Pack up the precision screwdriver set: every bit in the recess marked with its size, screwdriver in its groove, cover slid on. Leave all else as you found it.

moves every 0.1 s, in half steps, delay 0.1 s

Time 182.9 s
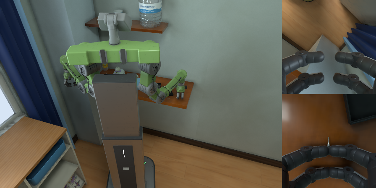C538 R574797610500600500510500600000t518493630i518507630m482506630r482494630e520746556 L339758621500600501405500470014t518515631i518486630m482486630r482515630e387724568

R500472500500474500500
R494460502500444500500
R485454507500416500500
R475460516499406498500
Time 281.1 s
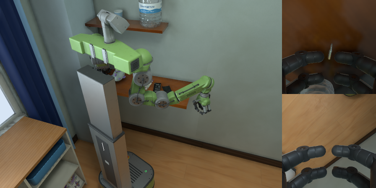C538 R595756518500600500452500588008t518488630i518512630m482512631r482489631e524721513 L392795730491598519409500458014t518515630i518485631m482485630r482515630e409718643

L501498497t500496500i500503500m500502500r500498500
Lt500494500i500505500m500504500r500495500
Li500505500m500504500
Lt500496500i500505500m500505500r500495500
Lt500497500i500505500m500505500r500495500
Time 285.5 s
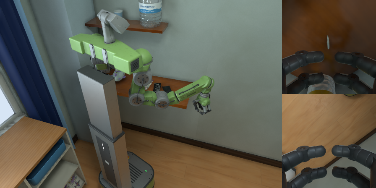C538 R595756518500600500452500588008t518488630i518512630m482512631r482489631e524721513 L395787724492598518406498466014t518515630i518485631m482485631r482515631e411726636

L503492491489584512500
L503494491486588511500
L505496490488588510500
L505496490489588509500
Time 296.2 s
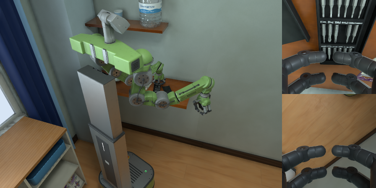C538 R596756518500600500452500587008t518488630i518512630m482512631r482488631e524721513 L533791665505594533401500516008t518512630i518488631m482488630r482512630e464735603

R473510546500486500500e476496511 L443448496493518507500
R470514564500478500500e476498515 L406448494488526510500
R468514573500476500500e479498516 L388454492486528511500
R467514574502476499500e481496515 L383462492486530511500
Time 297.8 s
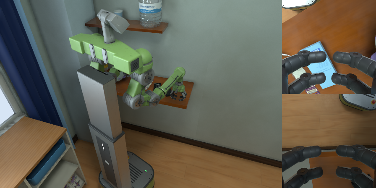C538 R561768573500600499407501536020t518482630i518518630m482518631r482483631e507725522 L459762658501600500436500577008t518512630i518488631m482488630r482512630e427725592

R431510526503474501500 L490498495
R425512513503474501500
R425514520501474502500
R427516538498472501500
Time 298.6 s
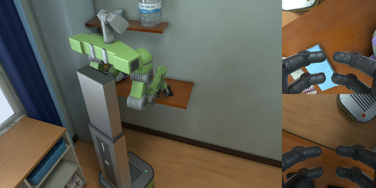C538 R529776594501600499400501491020t518482630i518518630m482518631r482483631e499729523 L457762658500600501437500577008t518512630i518488631m482488630r482512630e427724591

R417522592501462502500
R417522592504460502500
R420522590504462502500
R426522581503464501500
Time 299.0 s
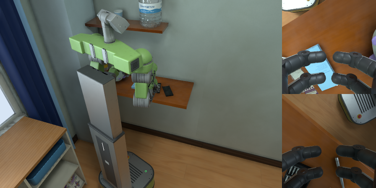C538 R511781614501600499408500462020t518482630i518518630m482518631r482483631e499730538 L457762658500600501437499577008t518512630i518488631m482488630r482512630e427724591

R447520558503474501500
R470516534504486502500
R488508515
hold
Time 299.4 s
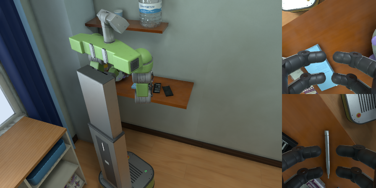C538 R500786626500600499415500447020t518482630i518518630m482518631r482483631e496729549 L457762658500600501437500577008t518512630i518488631m482488630r482512630e426724591

hold
hold
R501498497
hold
L501498497
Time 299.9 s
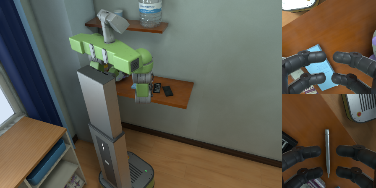C538 R500786626500600500415500447020t518482630i518518630m482518631r482483631e496729549 L457762658500600501437500577008t518512630i518488631m482488630r482512630e426724591

L502498496
hold
hold
hold
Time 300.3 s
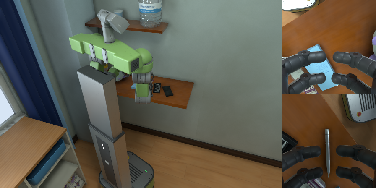C538 R500786626500600500415500447020t518482630i518518630m482518631r482483631e496729549 L457762658500600501437500577008t518512630i518488631m482488630r482512630e427724591

R501506497 L501500497
R501514497
R503524498 L501498497
R505532497
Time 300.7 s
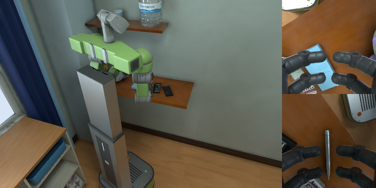C538 R500788626500600500415500448020t518482630i518518630m482518631r482483631e496730549 L457762658500600501437500577008t518512630i518488631m482488630r482512630e427724591

R503534498
R501532497502498499500
R500524496
R500514496
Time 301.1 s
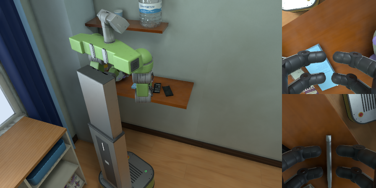C538 R501795626500600500415500447020t518482630i518518630m482518631r482483631e496732549 L458762658500600501437500577008t518512630i518488631m482488630r482512630e427724591

hold
R501502497
hold
Rt500505500i500495500m500495500r500505500
hold
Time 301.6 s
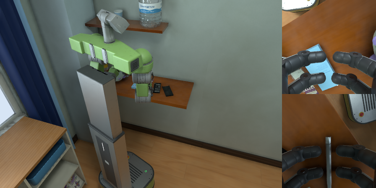C538 R501796626500600500415500447020t518482630i518518630m482517630r482483630e496732549 L457762658500600501437500577008t518512630i518488631m482488630r482512630e427724591

Rt500505500
Ri500496500m500496500r500505500
Rt500503501i500496501m500496501
Ri500496501m500496501r500504501
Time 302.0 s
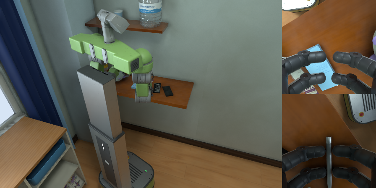C538 R501797626500600500415500447009t518488630i518513630m482512630r482488630e496732549 L458762658500600501437500577008t518512630i518488631m482488630r482512630e427724591

Rt500503500i500496500m500496500r500500501
Rt500501499i500497498m500497498r500503498
Rt500506495i500490493m500490493r500511493
Rt500510493i500484489m500484489r500518488
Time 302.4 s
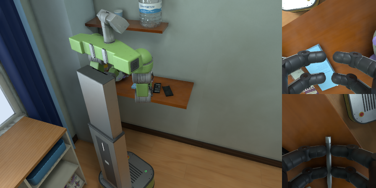C538 R501796626500600500415500447004t518490631i518510631m482509631r482490631e496732549 L457762658500600501437500577008t518512630i518488631m482488630r482512630e427724591

Rt500511492i500482488m500482488r500519487
Ri500483489
Rt500510494r500518489
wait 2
R501478497 L509498499t500503500i500497500m500497500r500503500
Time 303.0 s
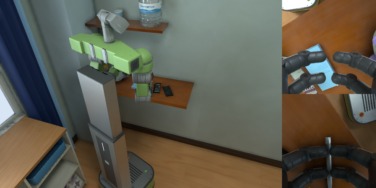C538 R501797626500600500415500447001t518491629i518508629m482509629r482492629e496732549 L458762658500600501437500577008t518512630i518488631m482488630r482512630e427724591

R500456488501502502500 L519498500
R499452451502512503500 L533496495496498498500t500502500e510486512
R495460408504524507500 L547494491494496494500e513480513
R493466383507544515500 L556494480495496492500e514486510
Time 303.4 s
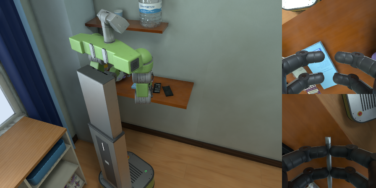C538 R501790622499600501413500450001t518491629i518508629m482509629r482492629e496732544 L462762658501600499436501577013t518515630i518486631m482485630r482514630e428723593

R495472375510564522500 L560494471493496490500
R495474375508572528500 L559492466493496490500
R502472385505572530500 L559494462493496490500e513500501
R529458427502568529500 L558496460491496489500e512500500
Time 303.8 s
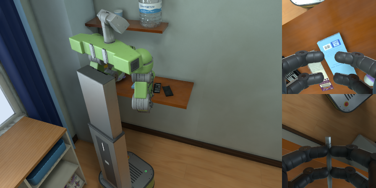C538 R499783596487598512401488490001t518491629i518508629m482509629r482492630e494737514 L475761653507600494434509574014t518515630i518485631m482485630r482515630e431721594

R555446471501562531500 L560496461491496489500e513504501
R560444509498554530500 L569496463491496489500e516500502
R546450530496548527500 L578494466490494488500e520500506
R518452543495544525500 L589494464487494487500
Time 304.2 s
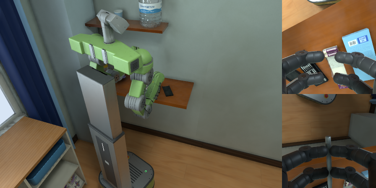C538 R508772588473593524412466534001t518491629i518508629m482509629r482492630e492736508 L489760644514598488433518571014t518515630i518485631m482485630r482515630e434721594

R495454551496540524500 L596494457486494485500
R498464568498526516500 L601490454486492485500
R512476578 L599488455486492485500
R513484565 L584478465485494484500
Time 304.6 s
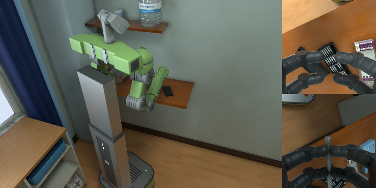C538 R511763600466589529432455558001t518491629i518508629m482509629r482492630e498736519 L511759635524595479431532565014t518515630i518485631m482485630r482515630e443723598

R508490542r500518487 L563472476487494484500
R503494519 L539492482492494488500
R499496503 L516514485495498492500
L503514491
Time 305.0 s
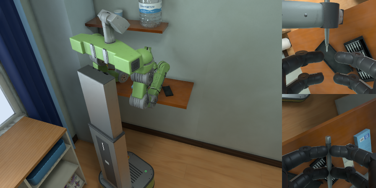C538 R513761611465589529432455558001t518491629i518508629m482509629r482492630e503735529 L526755629533590472432543559014t518515630i518485631m482485630r482515630e449725600

hold
L497500499500498500500
hold
hold
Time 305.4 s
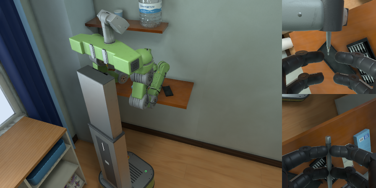C538 R513760611466589530432455558001t518491629i518508629m482509629r482492630e503735529 L527757628535589471432545558014t518515630i518485631m482485630r482515630e449727600

hold
L499498498
R498500497
hold
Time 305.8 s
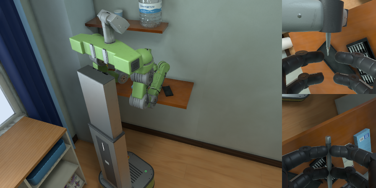C538 R513760611466589530432455558001t518491629i518508629m482509629r482492630e503735529 L527757628535589471432545558014t518515630i518485631m482485630r482515630e449727600

hold
hold
L499506491500502500500
R497500499 L499512484
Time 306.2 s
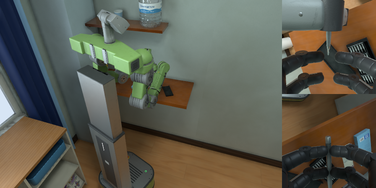C538 R513761611466589530432455558001t518491629i518508629m482509629r482492630e503735528 L527757628535589471432545558014t518515630i518485631m482485630r482515630e449727600

L500512486
L502510492
hold
hold
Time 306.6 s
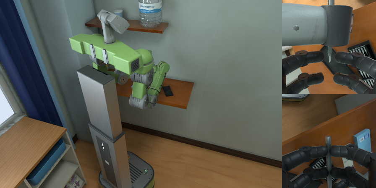C538 R513761611466589530432455558001t518491629i518508629m482509629r482492630e503735529 L527760626534589470433545558014t518515630i518485631m482485630r482515630e448728599

hold
Lt500494500i500505500m500505500r500495500
hold
Lt500495500i500505500m500505500r500495500
Lt500497500i500505500m500505500r500495500
Lt500497500i500505500m500505500r500495500
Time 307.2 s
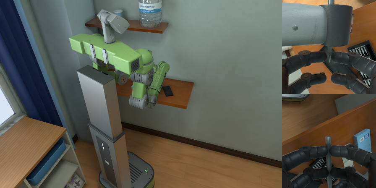C538 R513761611466589530432455558001t518491629i518508629m482509629r482492630e503735529 L527760626534589470433545558004t518509630i518490631m482489630r482510630e448728599

Lt500499500i500505500m500505500r500495500
Lt500500499i500502498m500501499r500499499
Lt500498497i500505496m500503497r500497497
Lt500496497i500506495m500506496r500494496
L499498498m500506496r500494496
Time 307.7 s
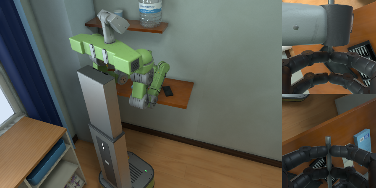C538 R513761611466589530432455558001t518491629i518508629m482509629r482492630e503735529 L528760626534589470433545558000t518509630i518493630m482494630r482506630e448728599

Rt500509495 L500498500t500495498i500507496m500506497r500494497
L502498503
L503498505t500497498i500505497m500504498r500496498
L505498504
L505498504
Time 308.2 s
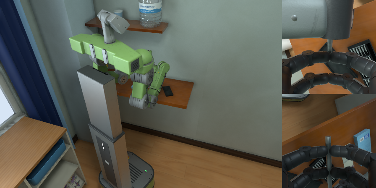C538 R513761611466589530432455558001t518491629i518508630m482509629r482492630e503735529 L528760626534589470433545558000t518507630i518494630m482494629r482506630e449728599

L506500506
L505498508
L507498510
L509498511
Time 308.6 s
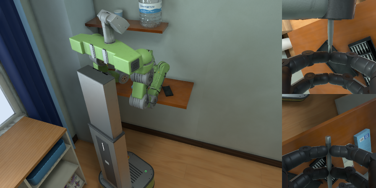C538 R513761611466589530432455558001t518491629i518508630m482509629r482492630e503735528 L530760628534589470433545558000t518508630i518494630m482494629r482506630e451727601

L511498514
L510492515
L504480517
L497480514
